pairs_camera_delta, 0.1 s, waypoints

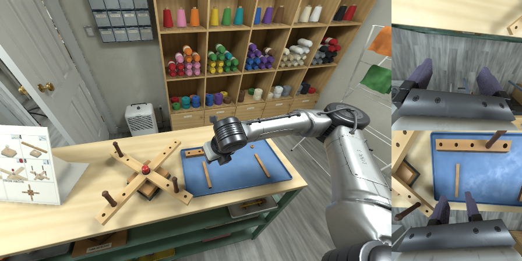R 63 93 555, -14 47 87, 92 -26 29, 34. L -504 260 255, -3 52 85, 99 -9 9, 94. Base. Camera 1470, 0 -74 -67

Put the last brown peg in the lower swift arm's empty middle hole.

R: position x=+51 y=-18 z=+83 rotation rx=+0.0 ry=+4.9 rz=+4.2 | L: position x=+0 y=+0 z=+1 rotation rx=+0.0 ry=+0.1 rz=+0.3 | base forward=+0 left=+0 turn_left=+0.0
